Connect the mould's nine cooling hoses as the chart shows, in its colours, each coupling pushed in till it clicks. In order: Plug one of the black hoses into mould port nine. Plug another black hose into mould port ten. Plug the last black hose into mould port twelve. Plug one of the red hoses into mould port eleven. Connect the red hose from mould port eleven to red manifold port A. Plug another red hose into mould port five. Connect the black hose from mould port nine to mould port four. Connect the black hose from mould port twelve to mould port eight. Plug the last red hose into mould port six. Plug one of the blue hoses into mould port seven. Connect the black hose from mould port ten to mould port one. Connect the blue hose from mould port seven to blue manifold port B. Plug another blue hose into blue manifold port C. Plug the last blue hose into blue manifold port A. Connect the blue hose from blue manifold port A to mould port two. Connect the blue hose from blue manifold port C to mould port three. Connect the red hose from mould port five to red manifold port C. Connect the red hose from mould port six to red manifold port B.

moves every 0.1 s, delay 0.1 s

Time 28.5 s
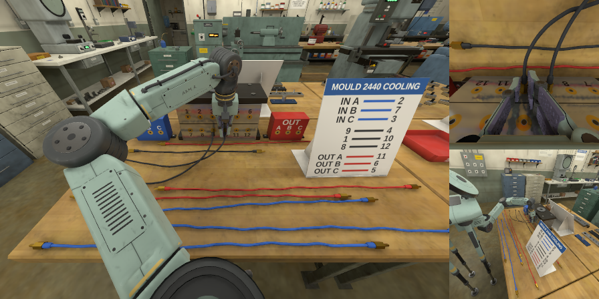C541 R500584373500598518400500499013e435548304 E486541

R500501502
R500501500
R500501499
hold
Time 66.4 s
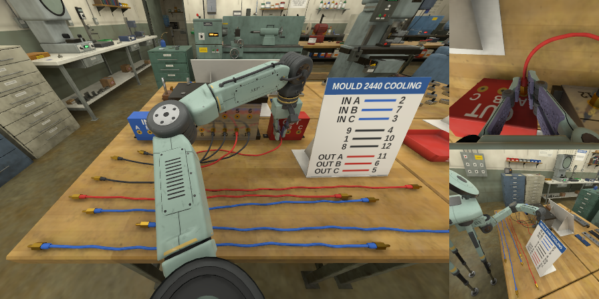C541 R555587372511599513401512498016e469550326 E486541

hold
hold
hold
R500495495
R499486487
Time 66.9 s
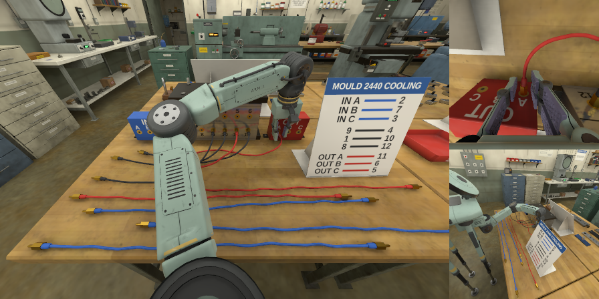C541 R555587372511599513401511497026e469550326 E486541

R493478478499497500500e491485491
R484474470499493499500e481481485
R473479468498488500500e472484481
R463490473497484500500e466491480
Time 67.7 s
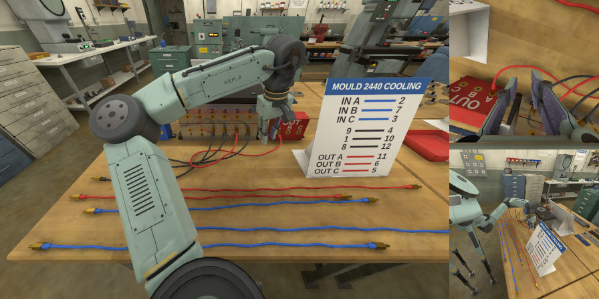C541 R535577353508599512406512467026e450542312 E486541

R456502480497481500500e467499470
R457502481497481500500
R457502481496480500500
R457502481496480500500
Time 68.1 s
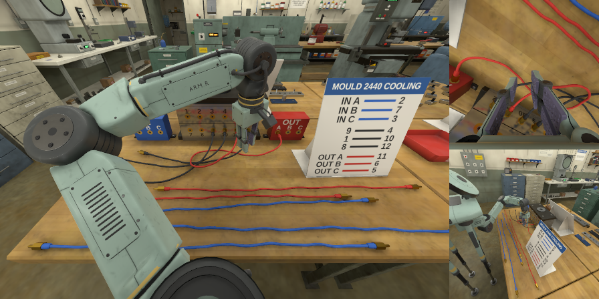C541 R516578344505599511419511442026e435541299 E486541

R456502480497481500500e474501463
R455502480497481501500
R457502480497481501500
R457502481497481500500
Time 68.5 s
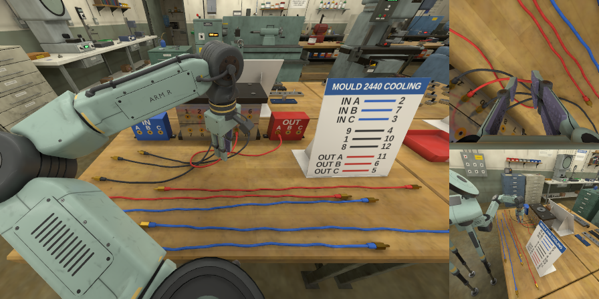C541 R497578336503600508439508421026e423543283 E486541

R457502481497481500500
R456502480497481500500e485504457
R457502480497481500500
R456501480497481500500
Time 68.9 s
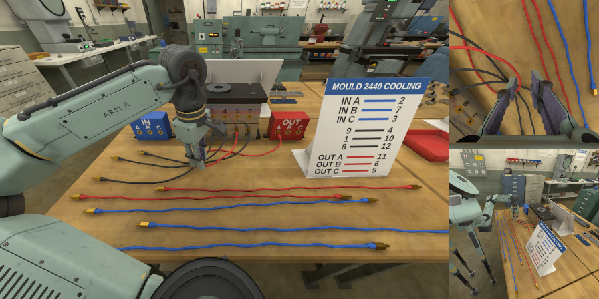C541 R479579327501600505464505407026e415545265 E486541

R457502481497481501500
R458504481497481501500
R466510484498485501500
R480518491498492500500
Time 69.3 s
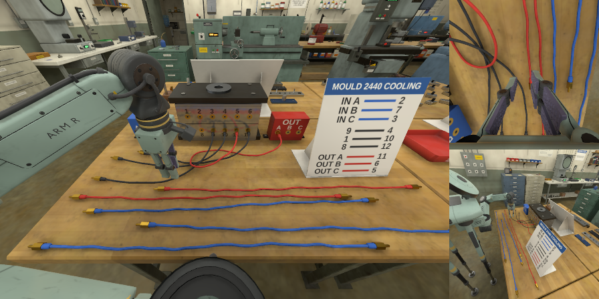C541 R460580319500600501492501400026e411549248 E486541

R492519496499496500500
R498510499
R500502500500500501500
hold
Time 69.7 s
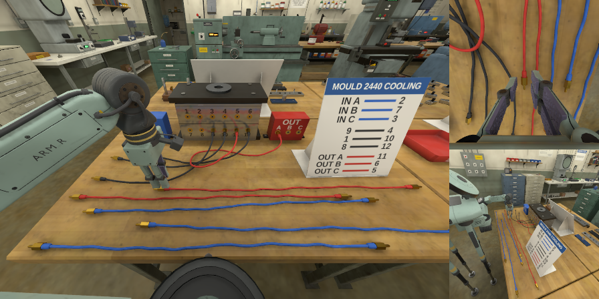C541 R455587316501600500500500400026e409553242 E486541

hold
R500508500500499500500e503492492
R499517500e505488487
R499521500500499500500e502495490
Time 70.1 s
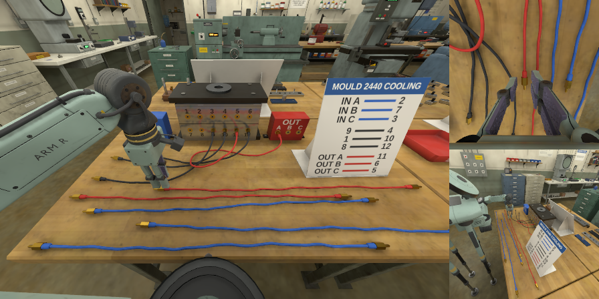C541 R455588316500600500501500400026e410551242 E486541

R499520500
R499516500
R500512499
R500506500
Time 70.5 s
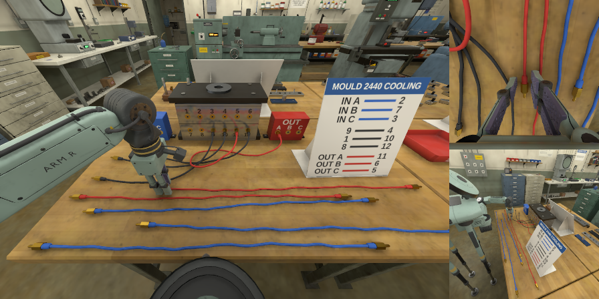C541 R454596316500600500501500400026e410551239 E486541

hold
R500501500
R500501500500500500474
hold
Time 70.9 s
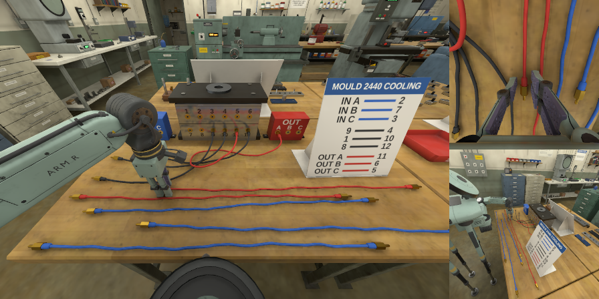C541 R454597316500600500502500400026e410552239 E486541

hold
hold
hold
hold
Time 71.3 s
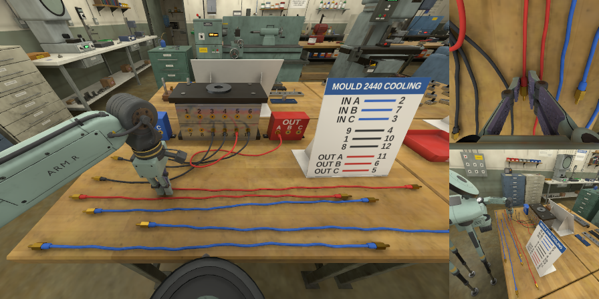C541 R454597316500600500502500400015e410552239 E486541

hold
hold
hold
hold
R500489500
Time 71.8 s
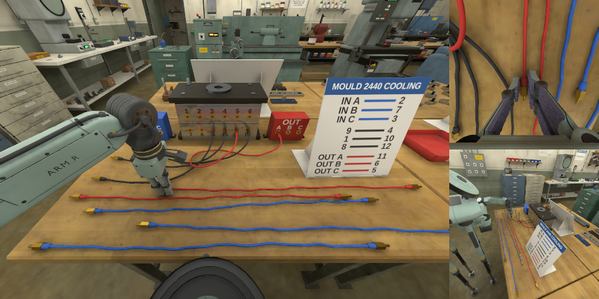C541 R454597316500600500502500400014e410552239 E486541

R501475501500502500500
R505463505500507500500
R510459509500512500500
R513459511500515500500e507482522
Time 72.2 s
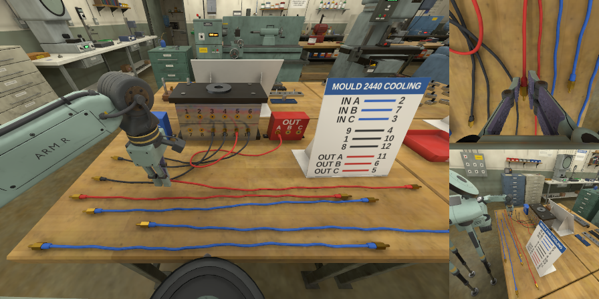C541 R456586317500600500495500400014e411549241 E486541

R514460512500517500500e509481525
R515461513499518500500
R516463514499519500500
R517467514500519500500
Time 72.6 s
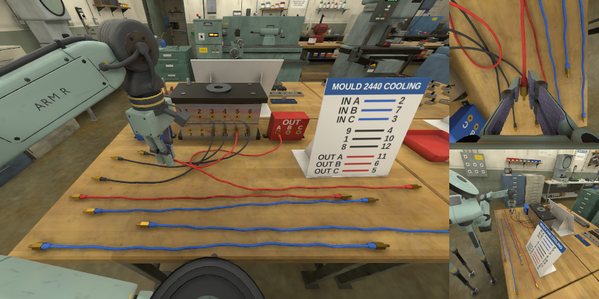C541 R462568323500600500469500405014e414541252 E486541

R517471514501518500500
R519476515500518500500
R521481516500519500500
R523487517500519500500
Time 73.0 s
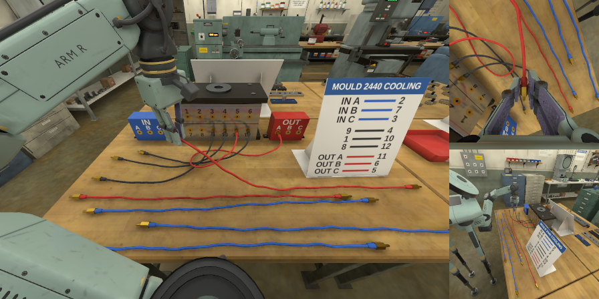C541 R470557329500600500444500417014e419537264 E486541

R524492518500518500500
R525498519500518500500e514497528
R527503520501518500500
R528506520501518500500
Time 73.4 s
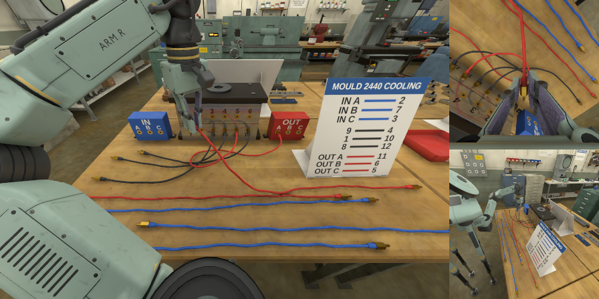C541 R480554337500600499424499435014e425535278 E486541

R529508520500518500500
R529510521500518500500
R529511521501519499500
R529510521501519499500e518505527
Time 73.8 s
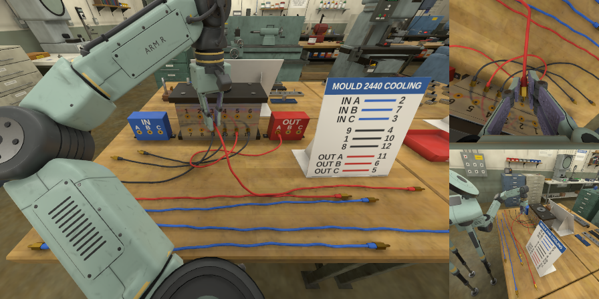C541 R493557346500600499409499458014e431536291 E486541

R530510521501518500500
R530509521500518500500
R528510521500518500500
R524512522501515499500
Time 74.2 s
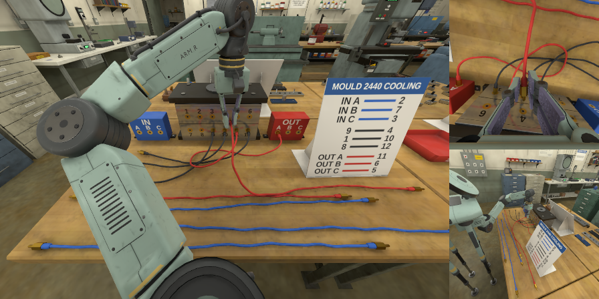C541 R505562355500600499401499485014e440539303 E486541

R518514524501511499500
R511515524501507500500
R504514520e508505509
R500508511e502501502
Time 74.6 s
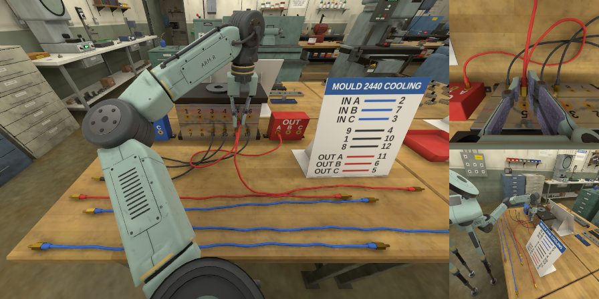C541 R512568365500600499400500500014e448543312 E486541

hold
hold
hold
hold
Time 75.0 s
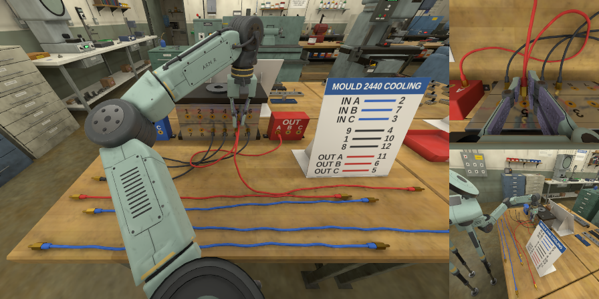C541 R512569367500600500400500499014e449544313 E486541

R500500503
R499501505
R499501507
R499501508
R499500509
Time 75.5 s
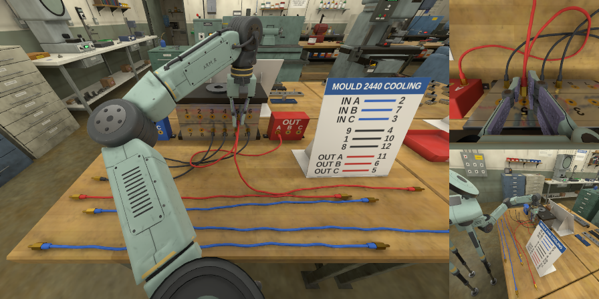C541 R512569368500600500400500499014e450544314 E486541

R500500509
R500500510
R500500511
R500500511
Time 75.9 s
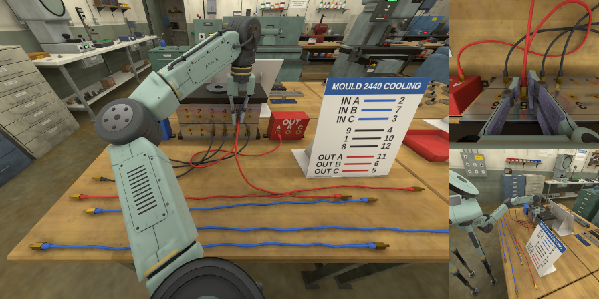C541 R512570372500600499400500499014e452544315 E486541

R500500512
hold
hold
R500500504
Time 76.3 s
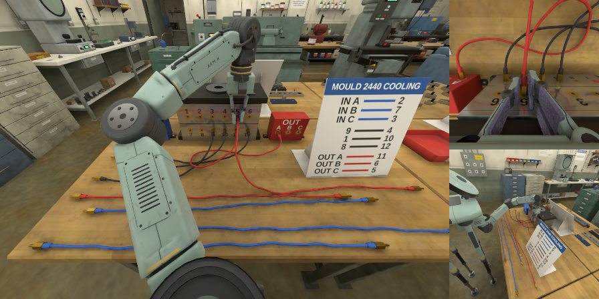C541 R512570374500600498400499499014e453545317 E486541

R500500501
R500500499
R500499498
R500499498500500500500
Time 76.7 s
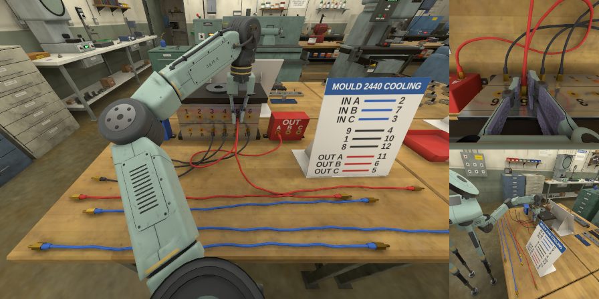C541 R512570373500600500400500499014e452545316 E486541

hold
hold
hold
hold
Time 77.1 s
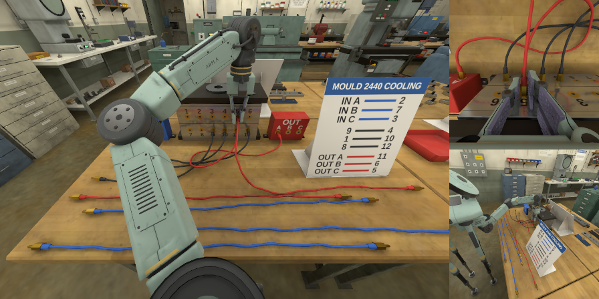C541 R512570373500600500400500499014e452545315 E486541

hold
hold
hold
hold
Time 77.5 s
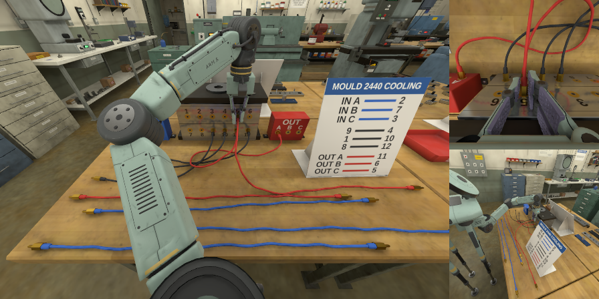C541 R512570373500600500400500499014e452545315 E486541

hold
hold
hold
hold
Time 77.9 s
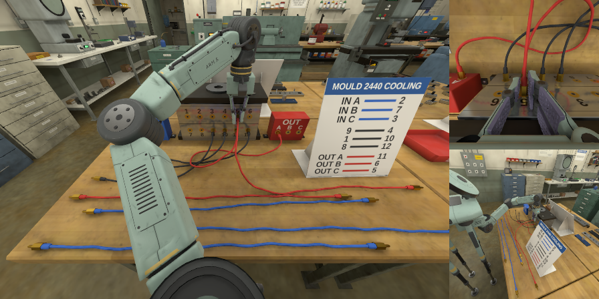C541 R512570373500600500400500499014e452545315 E486541

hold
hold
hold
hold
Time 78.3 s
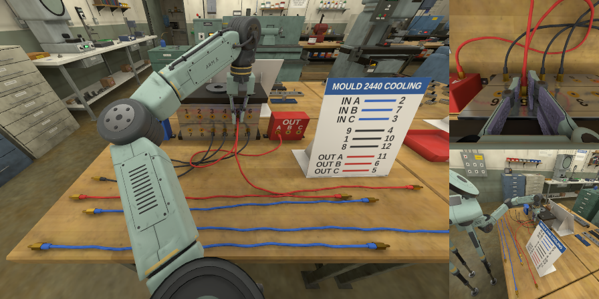C541 R512570373500600500400500499014e452545315 E486541

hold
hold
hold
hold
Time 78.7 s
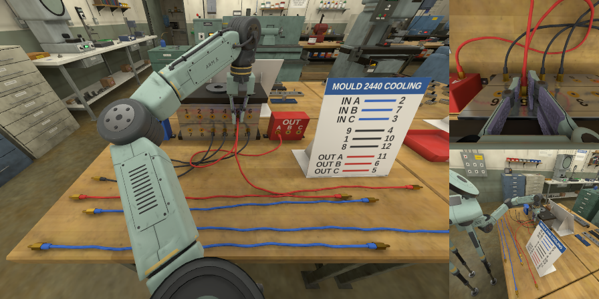C541 R512570373500600500400500499014e452545315 E486541

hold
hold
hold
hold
